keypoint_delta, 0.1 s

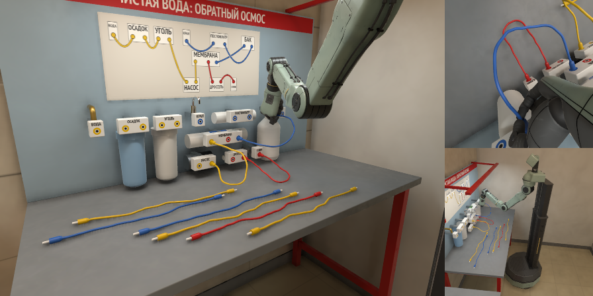R 261 158 1256, 36 51 78, -49 82 -31, 0, tips 23 44 126, 25 66 129, 8 53 77, -13 51 68. Base. Camera 396, 0 24 97, 100 1 0

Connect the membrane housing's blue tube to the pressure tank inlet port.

R496500504502494501497502499t503524486i505477484m500500499r500501499 B500500500
